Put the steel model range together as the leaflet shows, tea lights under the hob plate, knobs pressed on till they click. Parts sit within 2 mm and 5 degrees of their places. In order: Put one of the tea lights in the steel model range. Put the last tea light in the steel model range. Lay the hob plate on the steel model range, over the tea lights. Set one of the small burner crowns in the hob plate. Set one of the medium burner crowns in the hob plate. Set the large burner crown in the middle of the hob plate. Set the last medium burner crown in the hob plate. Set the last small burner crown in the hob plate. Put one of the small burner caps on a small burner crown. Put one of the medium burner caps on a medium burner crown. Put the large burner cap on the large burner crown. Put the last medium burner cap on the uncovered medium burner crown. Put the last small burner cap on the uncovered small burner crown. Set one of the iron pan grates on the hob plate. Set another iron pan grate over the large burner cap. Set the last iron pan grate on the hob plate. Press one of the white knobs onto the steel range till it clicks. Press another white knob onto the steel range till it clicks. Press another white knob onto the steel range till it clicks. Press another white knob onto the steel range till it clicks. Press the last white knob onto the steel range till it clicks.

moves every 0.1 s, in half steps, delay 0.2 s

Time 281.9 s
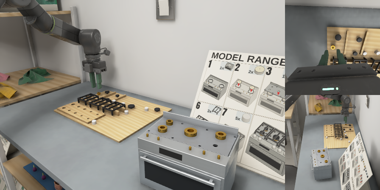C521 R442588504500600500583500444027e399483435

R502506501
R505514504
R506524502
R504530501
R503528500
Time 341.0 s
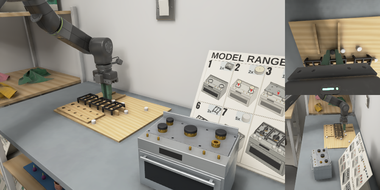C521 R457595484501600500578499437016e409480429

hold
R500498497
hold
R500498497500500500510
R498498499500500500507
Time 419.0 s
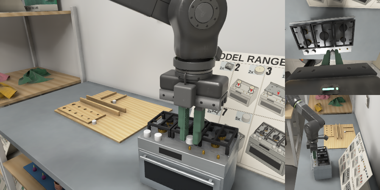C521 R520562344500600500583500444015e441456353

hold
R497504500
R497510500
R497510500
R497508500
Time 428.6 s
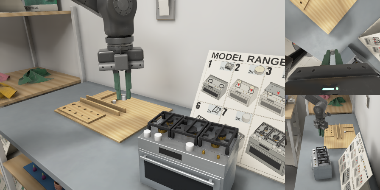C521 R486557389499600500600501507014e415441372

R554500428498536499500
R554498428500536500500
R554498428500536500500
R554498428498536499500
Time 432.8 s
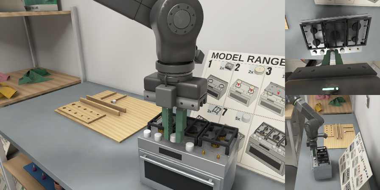C521 R513565349500600500583500444014e437453355

hold
hold
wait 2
R496498499501500498478
hold
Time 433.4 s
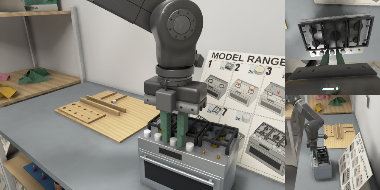C521 R513567349500600500583500444021e438453355

R498498499500500500500
hold
R497500500
hold
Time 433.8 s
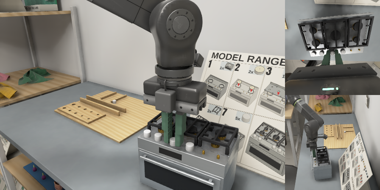C521 R513566349500600500583500444014e438453355

hold
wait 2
R498482499
R501466498
R517454486
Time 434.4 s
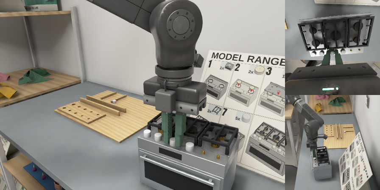C521 R513567349500600500583500444014e438453355

R538456472
R555480461
R561506460
R542524473
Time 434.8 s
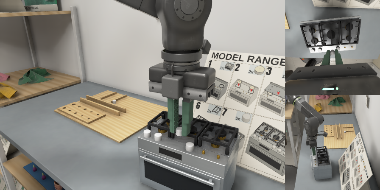C521 R517558346500600500583500444014e437453353

R515526489
R500516497
hold
hold
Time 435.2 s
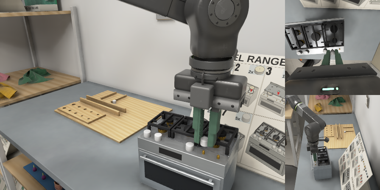C521 R526561340499600500583501444014e445460351

hold
R498502499
R497504497
R496506499
R497506500
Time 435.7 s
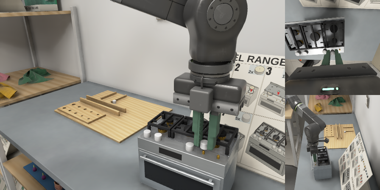C521 R526563340500600500583500444014e445460351

R497506500
R497506500
R497508500
R497510500
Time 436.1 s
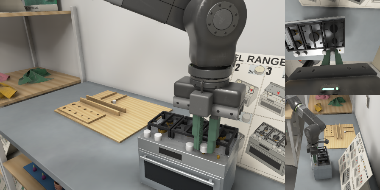C521 R526565340500600500583500444014e446461351

R497514500
R497518500
hold
hold
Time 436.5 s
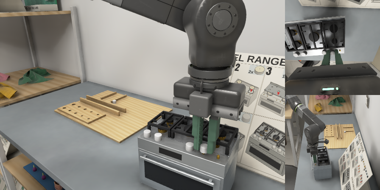C521 R526565340500600500583500444014e446461351

R497510500
R497504500
hold
hold
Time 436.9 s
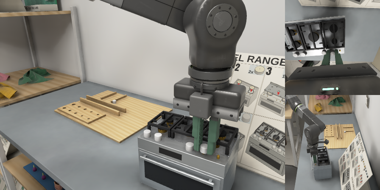C521 R526565340500600500583500444014e446461351

R497490500
R496476502
R486452507
R473442516
R450462533
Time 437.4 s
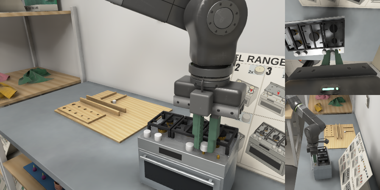C521 R526563340500600500583500444014e445460351

R435494544
R445530537
R466552521
R485550508
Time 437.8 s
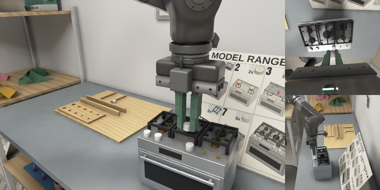C521 R517556346500600500583500444014e436452353

R495534503500500500510
R497516500500500500507
hold
hold
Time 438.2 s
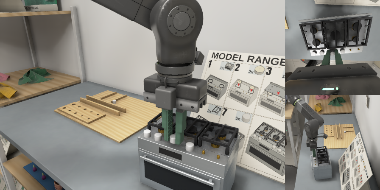C521 R513565349500600500583500444014e437453355

hold
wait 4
R497498500500500500478
hold
hold
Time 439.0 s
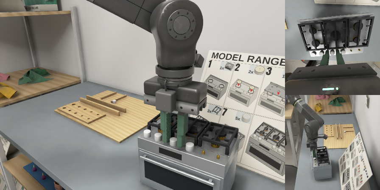C521 R513567349500600500583500444021e438453355

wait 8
R497498500
hold
hold
R497482500
R500466497
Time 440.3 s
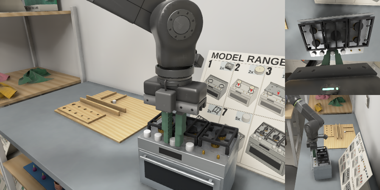C521 R513567349500600500583500444014e438453355

R517454486
R538456472
R555480461
R559506459
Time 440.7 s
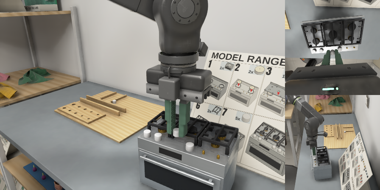C521 R514561348500600500583500444014e436452354

R540524472
R516526487
R500516497500500497500
hold
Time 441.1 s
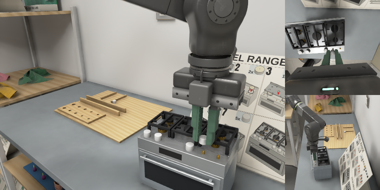C521 R526561340499600500583501444014e444459351

hold
hold
R498502499
R498506499
R498506499
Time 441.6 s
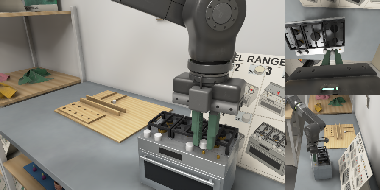C521 R526563340500600500583500444014e445460351

R497506500
R496506499
R496506499
R497506500
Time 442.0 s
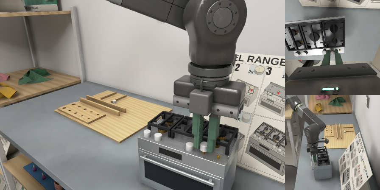C521 R526564340500600500583500444014e445460351

R497508500
R497510500
R498506499
R498506499
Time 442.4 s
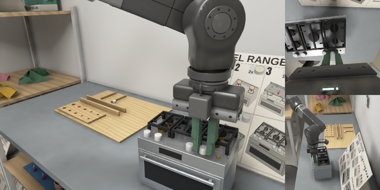C521 R526566340500600500583500444014e446461351

hold
R498498499
R497494500
hold
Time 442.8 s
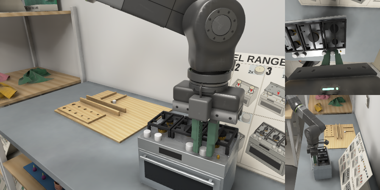C521 R526567340500600500583500444014e446461351

hold
R498496499500500500510
R498498499500500500504
hold
R498496499
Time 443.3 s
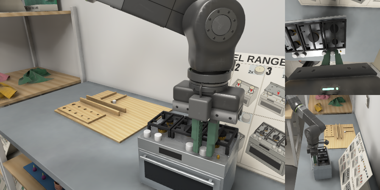C521 R526567340500600500583500444014e446461351

R498482499
R492468506
R482462530
R470468559500500500507
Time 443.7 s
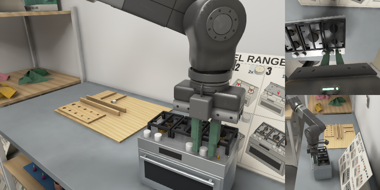C521 R526565340500600500583500444019e446461351

R462478584500494500500
R456486597500484500500
R454492603500476500500
R452496601500470500500
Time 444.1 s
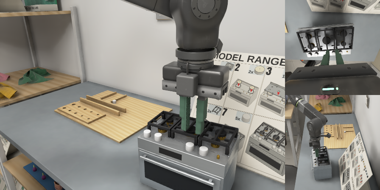C521 R521559351500600500584500445018e440455356

R453498600500466500500
R452498601502466501500
R454498603502466501500
R454498603500466500500
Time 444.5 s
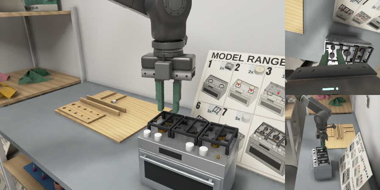C521 R511558373500600499593500464025e432451366

R452498601500466500500
R452498601503466500500
R453498600503466500500
R453498600500466500500
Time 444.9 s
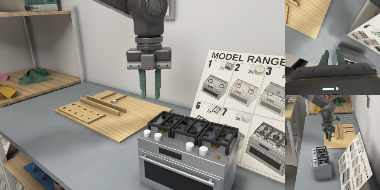C521 R502558395500600499599500489025e426449376

R452498601500466500500
R452500601500466500500
R452502601502468501500
R453504600502468501500
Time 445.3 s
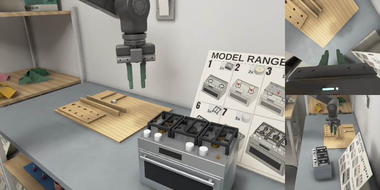C521 R492558417500600500599500514025e421449385

R453508600500466500500
R455510601501466498500
R453516600503466500500
R455522598502466501500
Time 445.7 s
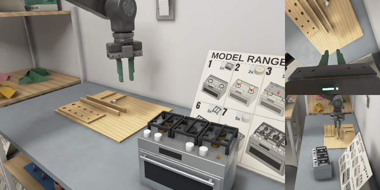C521 R483559439500600499592500538025e416452396

R456530597500466500500
R457538592500468500500
R461552585503474500500
R464566575503480500500
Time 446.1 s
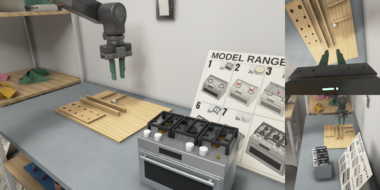C521 R474563458500600499582501558025e413459408

R476574553
R484574531
R494558513
R497540503
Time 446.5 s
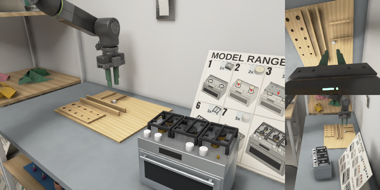C521 R466578476500600500570500571025e412470420

R498518499
hold
hold
hold
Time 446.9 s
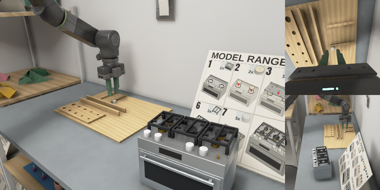C521 R465588478500600500570500571025e413475423

hold
R501500498
hold
R500498497
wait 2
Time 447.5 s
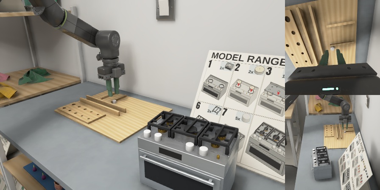C521 R465588478500600500570500571025e413475423

hold
R501508498
R503518497
R502528494
R501534496
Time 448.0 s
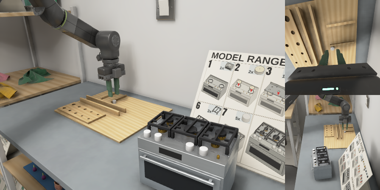C521 R466589478500600500570500571025e413475423

R500530497
R498522499
hold
R498502499
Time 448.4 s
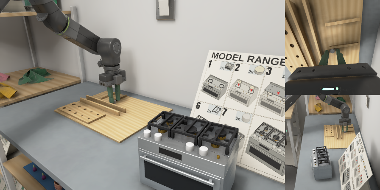C521 R466596478500600500570500571025e415479425

R500498500500498500474
hold
hold
hold
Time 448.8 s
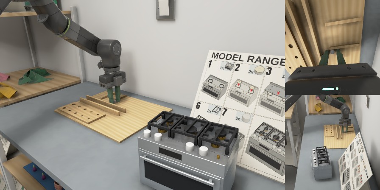C521 R466597478500600500570500572025e415480425

hold
hold
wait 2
R500484497
R500466497
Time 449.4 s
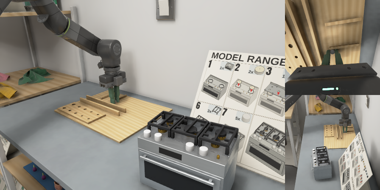C521 R466597478500600500570500572015e415480425

R501440493
R503422487500502500500
R512408471500508500500
R519408453500514500500
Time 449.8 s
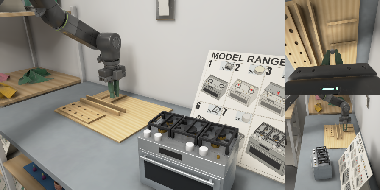C521 R466588477500600500570500572015e414476423

R528418434500522500500
R534432421500528500500
R540446411499530502500
R541456406497530500500
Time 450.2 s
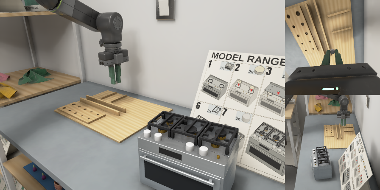C521 R471570466500600501578500562015e413464413

R541466403498530499500
R542472402500532500500
R544478400500532500500
R544484400500530500500
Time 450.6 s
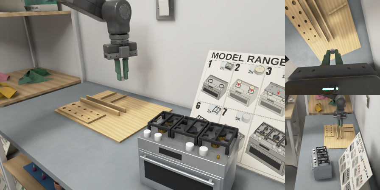C521 R480561446500600500590500543015e415455401

R544486400498530499500
R545490399498532499500
R545492399500532500500
R544494398500530500500
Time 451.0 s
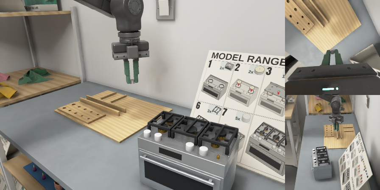C521 R490558425500600500598500521015e419451390

R542496399497530500500
R544498400497530500500
R544498400500532500500
R542498399500532500500
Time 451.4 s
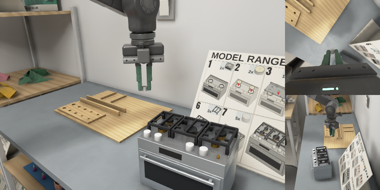C521 R499557405500600500600500501015e424449380

R542498399498530499500
R544498400498530499500
R544498398500532500500
R544498398500532500500
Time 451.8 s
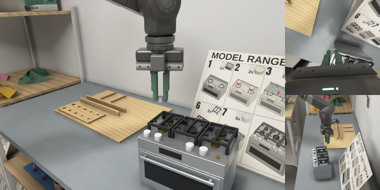C521 R510557381500600500597500475015e431451371

R542498399498530499500
R544498400498530499500
R544500400498524499500
R542504402500518500500
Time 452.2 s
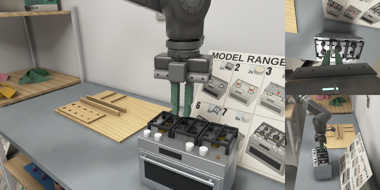C521 R519557362499600500590501456015e437454361

R539508409
R531514424
R519522453498500499500
R507524480
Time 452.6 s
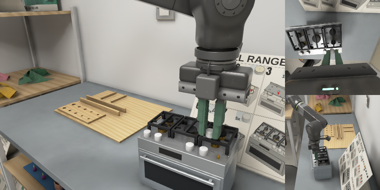C521 R529559339499600501583501444015e445460351

R500514494
hold
R497498500
hold
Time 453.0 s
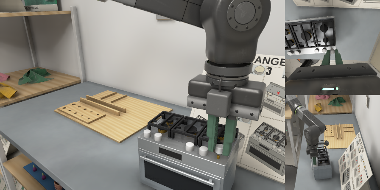C521 R531563335500600500583500444015e449464349

hold
hold
hold
R496498502
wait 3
R497502500
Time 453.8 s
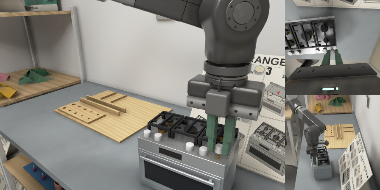C521 R531563335500600500583500444015e448464349

R497506500
R497506500
R498506499
R497506497
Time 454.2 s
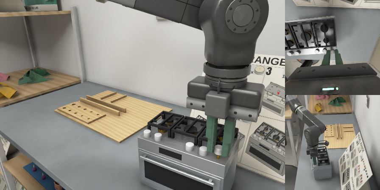C521 R531563335500600500583500444015e449464349

R496508499
R497508500
R497508500
R497506500
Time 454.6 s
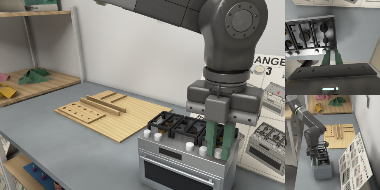C521 R531565335500600500583500444015e449464349

R497506500
hold
hold
R497498500
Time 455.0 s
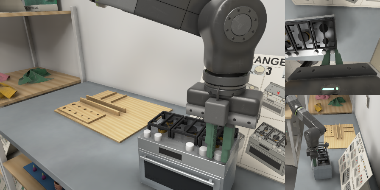C521 R531566335500600500583500444015e450465349

R497494500
R497492500
hold
hold
R497494500501500498510
